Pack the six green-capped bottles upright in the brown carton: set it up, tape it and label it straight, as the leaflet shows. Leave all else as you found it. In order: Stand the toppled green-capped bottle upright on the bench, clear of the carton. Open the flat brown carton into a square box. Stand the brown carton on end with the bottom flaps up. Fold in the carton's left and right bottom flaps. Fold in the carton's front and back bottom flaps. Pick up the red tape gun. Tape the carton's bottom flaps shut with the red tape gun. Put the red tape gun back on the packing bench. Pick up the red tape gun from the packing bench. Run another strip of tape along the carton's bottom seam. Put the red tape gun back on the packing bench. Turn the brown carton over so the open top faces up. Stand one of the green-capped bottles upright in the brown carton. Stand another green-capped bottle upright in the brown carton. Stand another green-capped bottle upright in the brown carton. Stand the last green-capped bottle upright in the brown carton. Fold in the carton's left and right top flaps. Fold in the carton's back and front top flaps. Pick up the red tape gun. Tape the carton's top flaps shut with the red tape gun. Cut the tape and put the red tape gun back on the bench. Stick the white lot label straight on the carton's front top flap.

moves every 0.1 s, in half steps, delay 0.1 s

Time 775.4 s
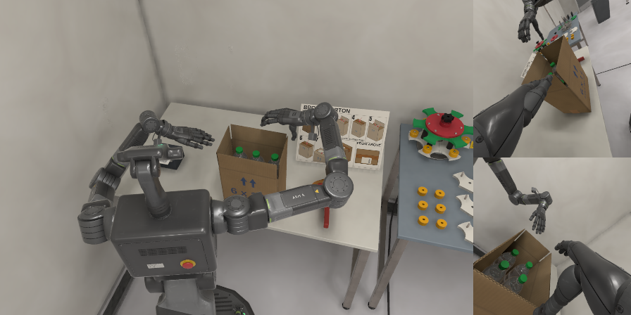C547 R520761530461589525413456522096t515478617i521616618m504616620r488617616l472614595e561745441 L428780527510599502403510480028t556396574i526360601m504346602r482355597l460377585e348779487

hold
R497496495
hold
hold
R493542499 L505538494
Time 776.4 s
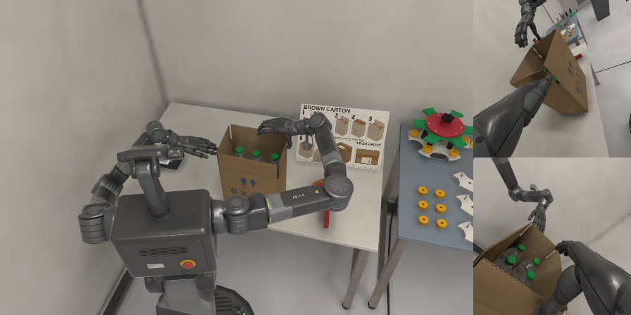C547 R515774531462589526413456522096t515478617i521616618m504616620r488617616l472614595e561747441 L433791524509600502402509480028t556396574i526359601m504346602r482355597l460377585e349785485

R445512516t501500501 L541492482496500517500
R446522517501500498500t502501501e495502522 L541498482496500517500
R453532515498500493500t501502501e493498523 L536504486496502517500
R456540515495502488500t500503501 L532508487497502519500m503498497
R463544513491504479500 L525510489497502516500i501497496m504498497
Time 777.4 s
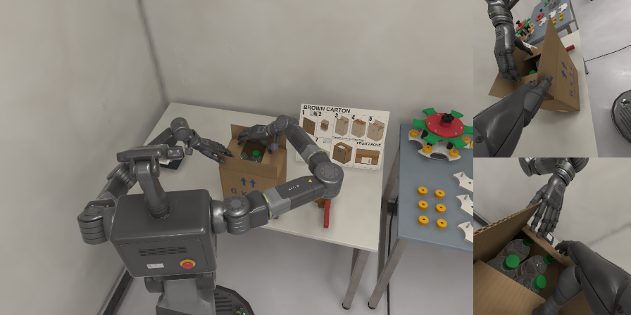C547 R496791538489598518406484529096t517477617i521616618m504616620r488617616l472614595e556748455 L447793520487599497403486478029t556396574i527358599m504346601r482355597l460377585e366777492

R493528502497502485500t497503501 L479478503i500497494m504498498
R496526499498500490500i500499501 L459458508i500498494m499500501e468460513
R496520499i500499501 L440444512m497501502e445438516
R496514499 L429440513e436438511
R497510500498500499500t498503501i501499500 L431446502501496498500i500501502e442462501
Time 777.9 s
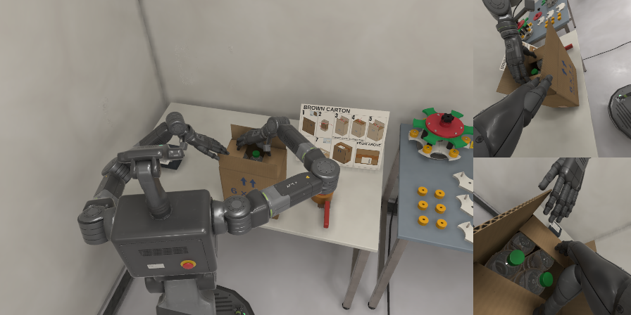C547 R495797539501599515405496531096t515478617i521616618m504617619r488617616l472614595e554748459 L440786521484599497403484480030t556396574i527356595m506346601r482355597l460377585e359769494

Rt498503501 L442456485502492494500e447488492
L465480460505484488500
R500506497 L486506439506476484500
L503522424508474481500
Ri500501500 L510528420508472478500
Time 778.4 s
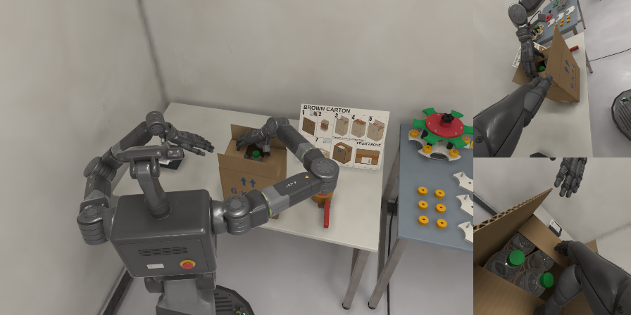C547 R495798539501599515405496531096t514478617i521615618m504616619r488617616l472614595e554748459 L428778514492600499405492469029t556396574i527357597m504347602r482355597l460377585e345768491

L513530419508472478500
Rt500502501 L519528422507474480500
L537526434504480485500
Rt500501501 L559528448503486490500
Rt501501501 L582528465
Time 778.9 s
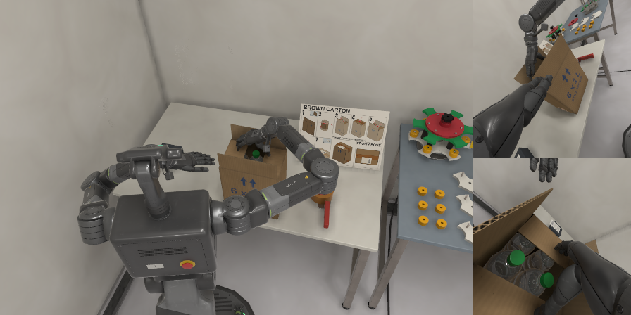C547 R495798539501599515405497531096t514478617i521616618m504616619r488617616l472614595e554748459 L435786495510599507416512448029t556396574i527357597m504347602r482355597l460377585e342781484

L587526477500498497500
Ri500500499 L560514488
Rt501501500 L519504495
Rt501501500
Rm501499501
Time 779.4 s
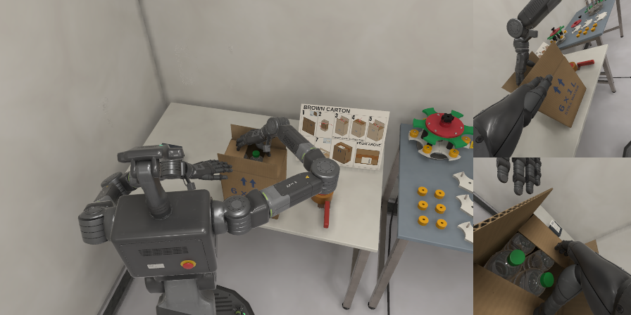C547 R495798539501599515405496531096t515478618i521616618m504617619r488617616l472614595e554748459 L451791489512599508418514445029t556396574i527357597m504347602r482355597l460377585e357785487

Ri500500501
hold
L499500502
Rm501500500
Rt502501501
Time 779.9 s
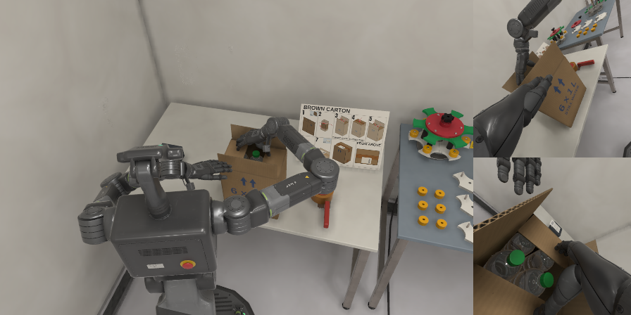C547 R495798539501599515405496531096t515478617i521616618m504616620r488617616l472614595e554748459 L451791490512599508418514445029t556396574i527357597m504347602r482355597l460377585e357785487

L497498500
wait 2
L514498517
Ri500499500 L527500536501500498500
L528504547504500495500
R500504497 L520510548506500492500
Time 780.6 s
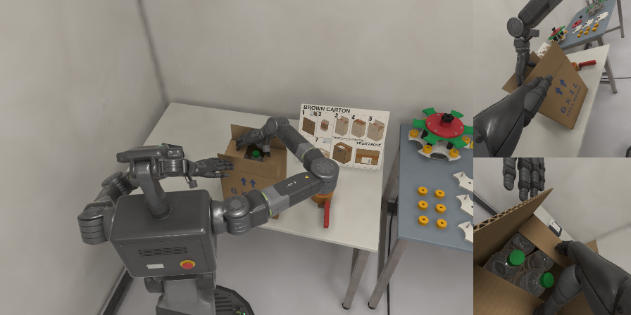C547 R495798539501599515405497531096t515478618i521616618m504616619r488617616l472614595e554748459 L454791493512599508418514445029t556396574i527357597m504347602r482355597l460377585e359785487

R498498499m500500501 L515516547506500492500
R498486499498500499500t502501500 L514520543504500493500
R500452500 L510516532
R502420501t500499500 L506510521r496497496
R500400503t498499500e498468506 L502508513500498500500r495497496
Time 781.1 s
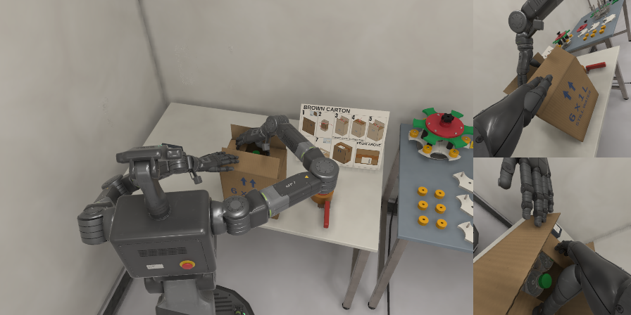C547 R495794538502599514405497531096t517479618i521615618m504617620r488617616l472614595e554747459 L458795504519597513418523447029t556396574i527357597m504347602r486357600l460377585e358787486

R496396502m500500499e494466508 L501514514498498499500r494497496
R496404502e493470512 L505536528501498496500
R497422500e493480512 L511558540504498493500r493498497
R499452502e496486505 L507546532502498494500r493499499
R499484502 Lr493500500
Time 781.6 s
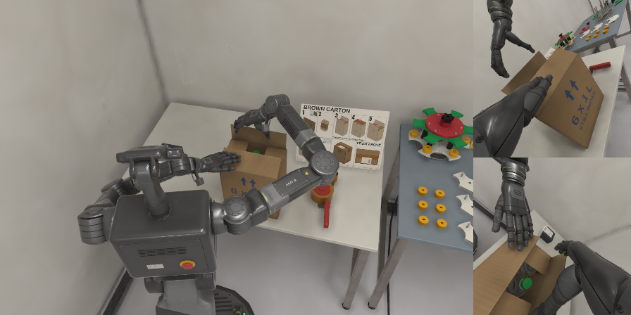C547 R495769539502599515405497531096t515478618i521615618m504616619r488617616l472614595e552740462 L461801509523596516420529448030t556396574i527357597m505346601r484353595l460377585e357791483

Lr495500500
Lm497501502r497502502
Lm496502502r498503503
Lm496502502r499503504
R496500502 Lm496500500r500503504
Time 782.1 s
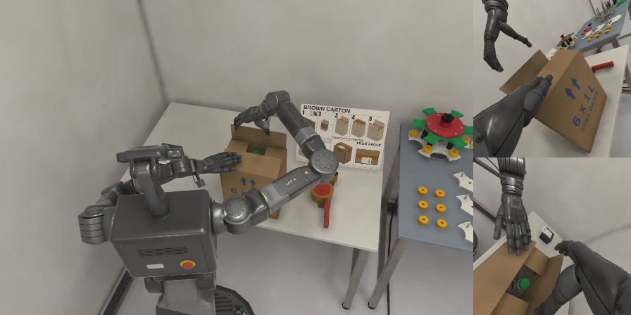C547 R495767539502599514405497531096t515478618i521615618m504616619r488617616l472614595e552739462 L461803511525595518420531448030t556396574i527357597m506345601r479353594l460377585e356793482

R497500503 Lm496502502r501504504
Lm496503503r501504505
Lm496502502r501504504
R497498500 Lm496503503r501504505
Lr502505505
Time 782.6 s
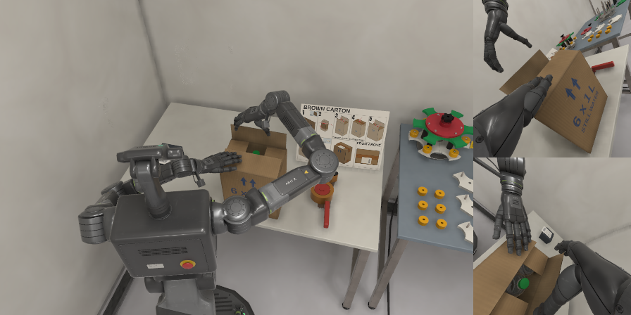C547 R495767539502599514405497531096t515478618i521615618m504616619r488617616l472614595e552739462 L462803511525595518420531448030t556396574i527357597m505346601r480353595l460377585e356793482

hold
Rt500502501i500498502m500498501 Lm496503504r502505506
Rt500505503i500494504m500495503r500497502l500498501
Rt500508504i500492505m500492505r500493504l500495504 Lr502505506
Rt500509505i500491505m500492505r500491505l500495504
Ri500495502r500493504l499496503 Lm496502502r502505506
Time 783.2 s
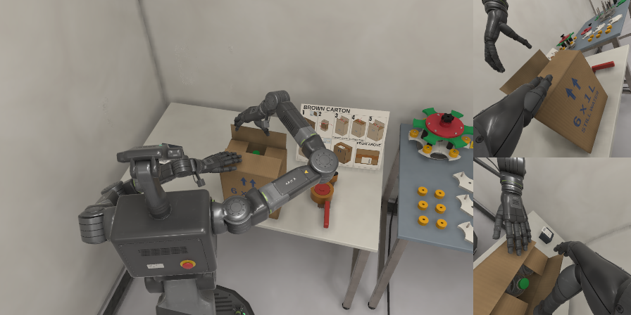C547 R495767539502599514405497531096t515482620i521611622m504612622r488614617l472612597e552739462 L462803511525595518420531448030t556396574i527357597m505346602r481354596l460377585e356793482

Rt500503501l500494504
Rl500496503 Lr502505506
Lm496503502
R505498510499508502500 Lm496503503r502504505
R515498531497524503500 L497504497m497503503r502504504
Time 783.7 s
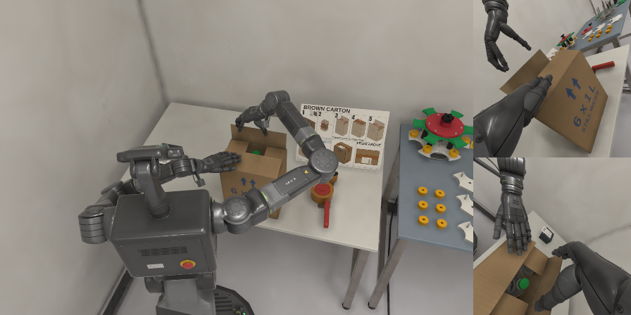C547 R495767539502599514405497531096t515488623i521602625m504607625r488607621l472605602e552739462 L461803511525595518420531448030t556396574i527357597m504346602r482355597l460377585e356793482

R525498548496534505500 Lm498503503r502505505
R529496553495538506500 L497502497r502506506
R529496553496538507500 L495502496r501504504
R527496552498538506500 L495502496495500503500m499503503r501504504
R527496552496536505500 L495502496m499503504
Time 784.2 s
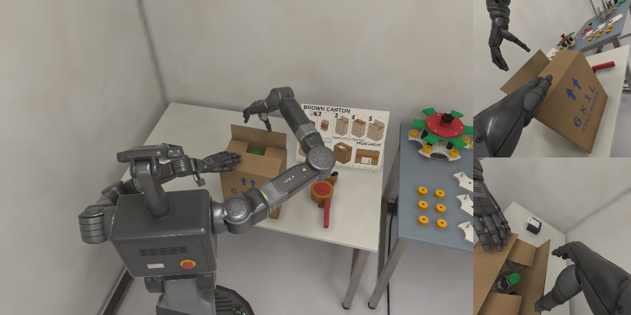C547 R501767551500599510418495557096t515488623i521602625m504607625r488607621l472604602e550739466 L462803511525595517420530448029t556396574i527357597m503347602r483356598l460377585e357792482

R527494552498536506500 L495500496
R527498549498536506500e486490520 Lm500503503r500503503
R528506544496534505500e487492515 L495502496m500502502
R520526532497528503500e494502508 L495502496496498505500
R508558515500518503500
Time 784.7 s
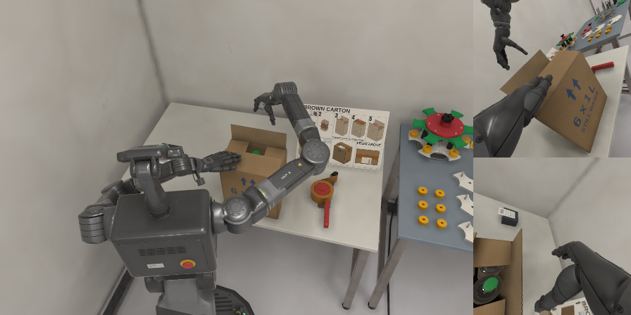C547 R509768565498600506441494580096t515488623i521602625m504607625r488607621l472604602e546737471 L461802511525595517420530448029t556396574i527357597m503348603r483356599l460377585e357792482

R498566490
R490548468502502501500 Lm500501502
R483520452503500503500 L497508497499500502500r499503503
R481506445507500504500 L497512500
R481506442509500505500 L497516500497500500500m500501501r499502503
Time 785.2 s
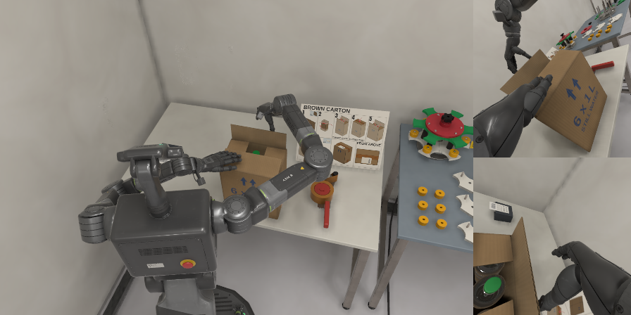C547 R508780562496600507448492585096t514488623i521602625m504607625r488607621l472604602e550741466 L461802511524596517420529447029t556396574i527357597m504347603r483356598l460377585e357792482

R481514442509500505500t504497500 L499518502r499503503
R481528445508500506500t508494499 L499520502499498502500r499502503
R484540450508500506500t512491499 L499518502499498502500m501501501r498503503
R488548456509500508500t513490498 L499520502497500500500
R491552467508502509500t514490498 L499522502497500500500r498502502
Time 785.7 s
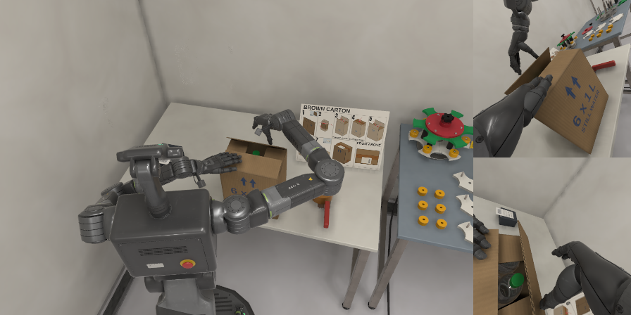C547 R504784549492598516448482583096t507493624i521602625m504607625r488607621l472604602e557744453 L462805512526595518421531448030t556396574i527357597m504346601r483355598l460377585e356794481

R494526479505502507500t515490497 L497504500m500502502r498503503
R496480489t511493497 L497468500
R495434496t508496498 L498432499m501503503
R497408497502500501500 L497408500
R497394500t502500500 L497394500m500500499
